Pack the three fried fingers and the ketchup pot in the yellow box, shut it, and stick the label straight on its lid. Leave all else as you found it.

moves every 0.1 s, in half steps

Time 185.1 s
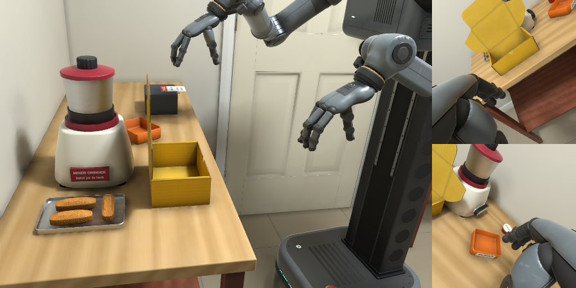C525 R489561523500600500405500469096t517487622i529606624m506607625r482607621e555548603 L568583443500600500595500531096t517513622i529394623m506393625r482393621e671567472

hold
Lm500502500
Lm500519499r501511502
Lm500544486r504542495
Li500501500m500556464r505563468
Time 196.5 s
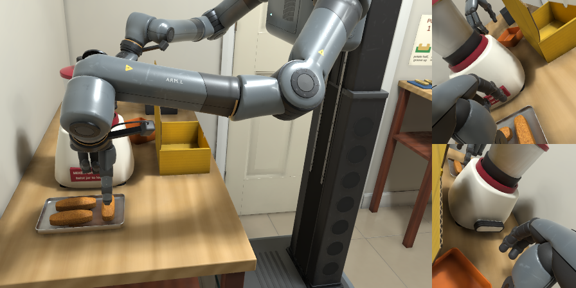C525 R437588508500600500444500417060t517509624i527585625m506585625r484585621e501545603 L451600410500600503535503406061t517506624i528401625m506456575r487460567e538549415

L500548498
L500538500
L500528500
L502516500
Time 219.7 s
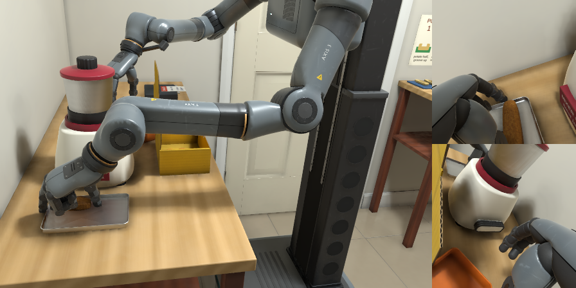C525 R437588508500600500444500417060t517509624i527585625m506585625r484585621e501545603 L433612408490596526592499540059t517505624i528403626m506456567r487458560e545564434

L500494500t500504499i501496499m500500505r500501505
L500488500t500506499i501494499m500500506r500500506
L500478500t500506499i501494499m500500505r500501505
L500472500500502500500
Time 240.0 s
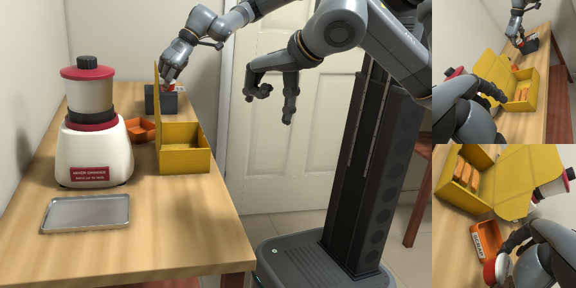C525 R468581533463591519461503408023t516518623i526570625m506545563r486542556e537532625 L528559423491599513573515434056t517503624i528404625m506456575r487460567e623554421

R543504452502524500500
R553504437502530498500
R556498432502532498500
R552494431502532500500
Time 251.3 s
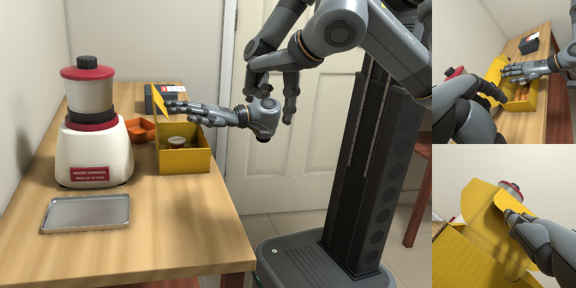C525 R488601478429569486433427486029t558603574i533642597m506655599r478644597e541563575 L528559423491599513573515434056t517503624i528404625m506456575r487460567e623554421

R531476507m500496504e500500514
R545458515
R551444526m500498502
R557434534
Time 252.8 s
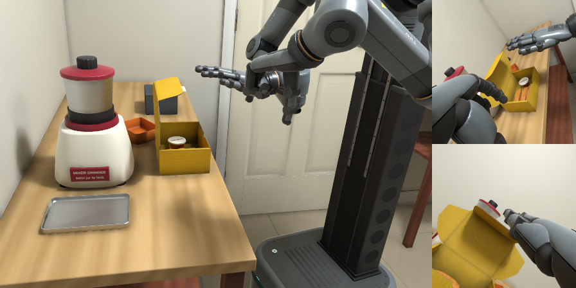C525 R507580488429569486432428486028t558603574i533642597m506653601r478644597e544563587 L528559423491599513573515434056t517503624i528404625m506456575r487460567e624554421

hold
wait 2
Lm500500501
Lt500502500i500497500m500499512r500501505
Lt500506499i501493499m500489531r500499524
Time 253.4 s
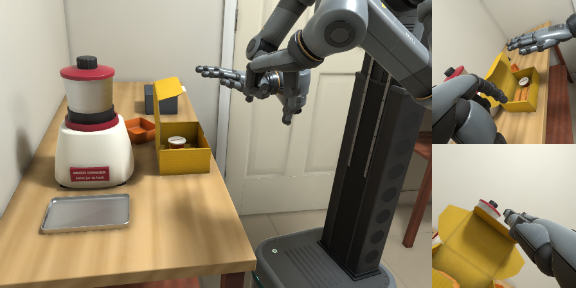C525 R508580488429569486432428486028t558603574i533642597m506653601r478644597e544563587 L528559423491599513573515434057t517503624i528403625m506457578r487460568e624554421

Lt500508499i501493499m500460546r499473549
Lt500508498i501493498m500440536r496446549
Lm500448518r495436528
hold
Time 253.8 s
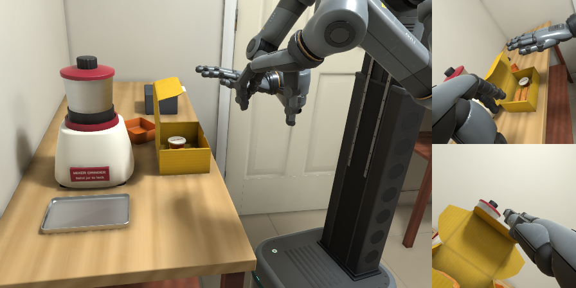C525 R508580488429569486432428486028t558603574i533642597m506653601r478644597e544563587 L528559423491599513573515434092t516512622i529395624m506411625r485425621e623554421

Lm500490499
Lr499494498
Rt501500500
Rt514489507i499494507m500496504r500499501
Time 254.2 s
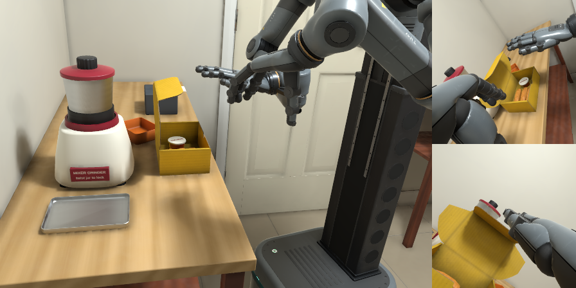C525 R508580488429569486432428486028t559603574i533642597m506653601r478644597e544563587 L528559423491599513573515434096t516513621i529396624m506393625r482394621e623554421

Rt523462524i498484516m500487512r501493507 Lr500499500
Rt509432541i497475521m500474518r502485514
Rt471412544i497475518m500464518r503472519
Rt439417527r502478514
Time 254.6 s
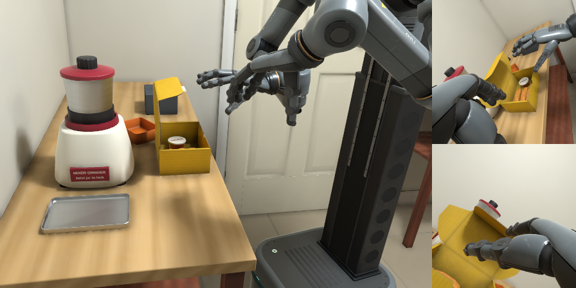C525 R508580488429569486432428486075t561527621i530616619m506621622r480623614e544563587 L528559423491599513573515434096t516513621i529396624m506393625r482393621e623554421

Rt451448509i499487506m500483505r502484508
Rt470474498m500490502r501488505
Rt488490497r501491503
hold
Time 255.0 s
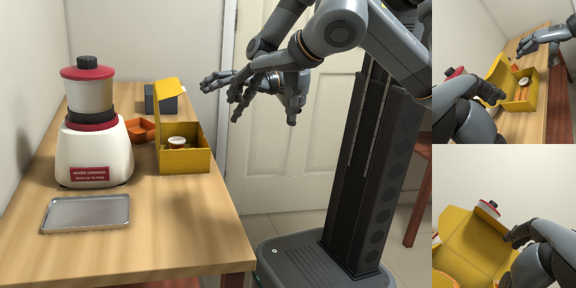C525 R508580488429569486432428486096t519488622i529607623m506607625r482608621e544563587 L528559423491599513573515434096t516513621i529396624m506393625r482393621e623554421

Rm500499500
hold
R500498502t500503501i499493502m500498500r500497500 L498500500t500491502i500502500m500502500r500503500
R493482513500498498500t500508502i499487502m500492500r501492500 L479500504502494502500t500485502i499507501m500508500r501509500
R485464529500494496500t500511502i498484501m500488500r501488500 L455498507504486504500t500482502i499510500m500512500r501513500
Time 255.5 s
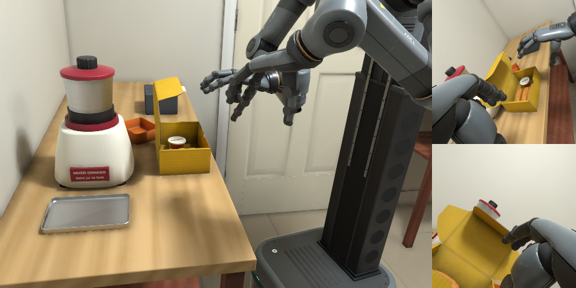C525 R507578489430570486432428485096t517490623i528600625m506604625r482603621e544563589 L526559423490599513574516435091t516506623i528401626m506396625r482397621e623554421

R473448547501490492500t500511501i499488500m500489500r501488500 L428500512505476507500t500486500i499508499m500512500r501512500
R461438562503488490500t500512500i499491500m500489500r501488500e473452582 L410504514507470509500t500495500m500512500r501512500
R452442567503486490500t500510500i500496500m500489500r500495500e472438591 L402510511507466511500t500496500i499506499m500511500r501506500
R445458564501486488500t500501500m500499500r501494500e480430590 L404516510509466513500i500504500m500505500r500505500
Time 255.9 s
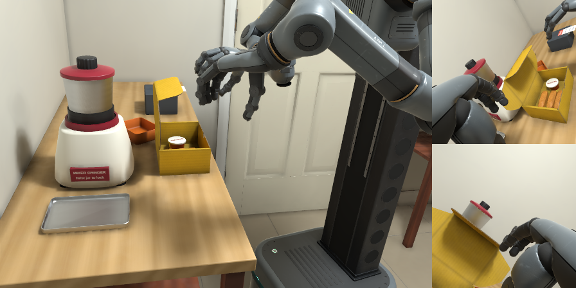C525 R500567501436574481429433478067t517505624i527586625m506589625r484589621e539553605 L508560425482597515585523452067t516494624i527410625m506411625r484411621e613556424

R432486551502486486500t500509500i499493499m500497499e485428579 L405522508509466513500i500505500m500504500r500503500
R420510535502486486500t500503500i500499500m500497500e486432559 L405528506508468515500t500496500i500501500m500501500
R407522522502486486500t500502500m500496500e482442538 L403534507508472515500t500499500i500501500m500502500
R396524515500488486500t500503499i500499500r500499500e476450521 L401538507506474515500t500498500i500501500r500501500
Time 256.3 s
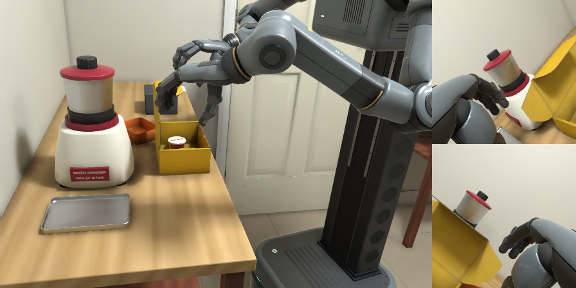C525 R483567509447581476425442469059t517509624i527584625m506586625r484586621e535539619 L487566427469594517590534475060t517490624i527414625m506414625r484414621e603559431

R390522510500488484500t500499500i500501500 L400540509504476515500t500501500
R389520506500488484500 L406538510505480513500
R393520502500488486500 L427530508503484510500
R397520501501488488500e464476478 L447522506501488508500
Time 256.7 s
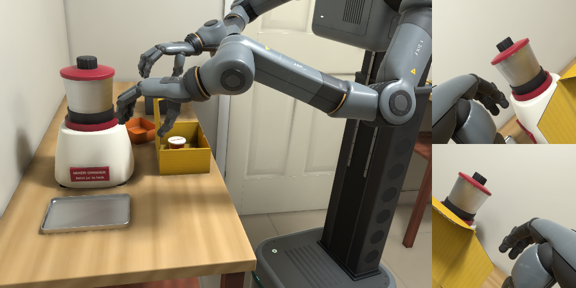C525 R460572510459587471422451462060t517508624i527584625m506585625r484585621e529531618 L467573429459590515590542489059t516491624i527415625m506415625r484415621e592560439

R419514501501492490500 L474512503
R441510502501496492500 L492504501
R472506499500498496500
R492502499
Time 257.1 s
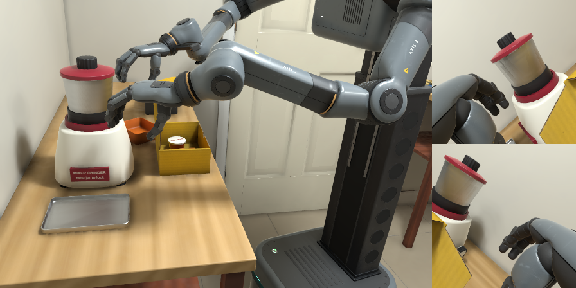C525 R447575510466589470421456458060t517508624i527584625m506585625r484585621e523528614 L463575429457589514589544492059t516491624i527415625m506415625r484415621e589560440

hold
hold
hold
L500500498502500500500
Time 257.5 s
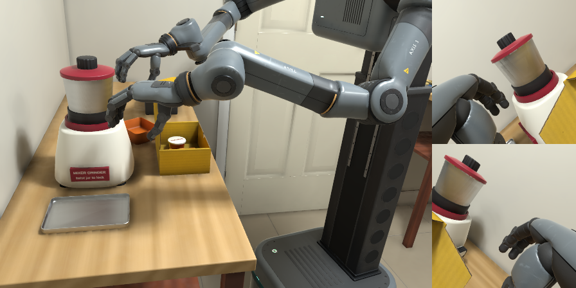C525 R446575510466589470421456458060t517508624i527584625m506585625r484585621e524528614 L463575429457589514589544492059t516491624i527415625m506415625r484415621e589560440

R503502492 L501502508
R509504475 L501506526
R518504468500498500500 L506508537
R527504475 L514504534
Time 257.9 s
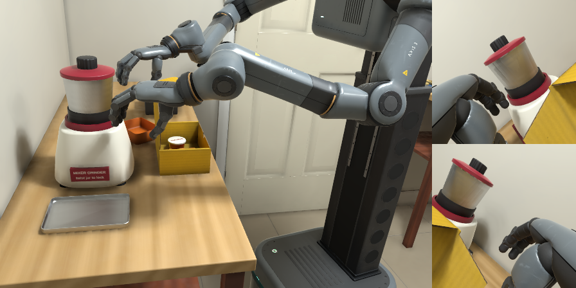C525 R449576506466589470421456457060t517508624i527584625m506585625r484585621e523530612 L464576434457589515589544492059t516491624i527415625m506415625r484415621e590561443

R534502486 L523500529
R537500492 L531500526
R539498492e507502507 L534500524
R537498490e506502505 L530500523t502500500
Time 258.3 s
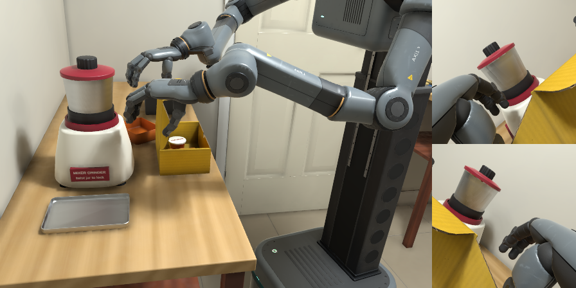C525 R457576504466589470421456457061t515507624i527584625m506585625r484585621e524532612 L471576439457589514589544492061t514492623i527415625m506415625r484415621e596565445

R536500484t502502500e504506500 L525500529502500500500
R535500478e501512492 L523500533t504499500
R531500473t503502500e498514486 L516500536
R526500469e496514481 L510502537e515506510
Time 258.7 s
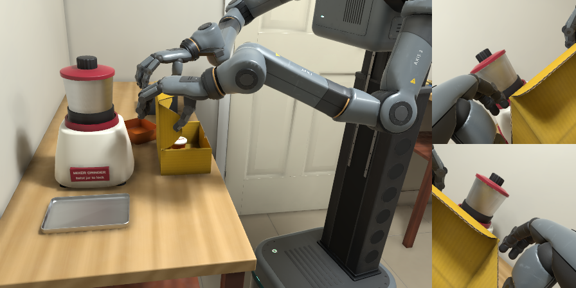C525 R464576499466589470421456457060t516508624i527584625m506585625r484585621e525534611 L475576446457589515589545492061t517492623i527415625m506415625r484415621e601568449

R518500466e493514475 L504502539e512502501
R512500463t502501499e491516471 L498500538
R512502467499500506500e497520475 L498502534500500504500e507506511
R514504479496500514500e507524487 L505504525497500512500e524506501
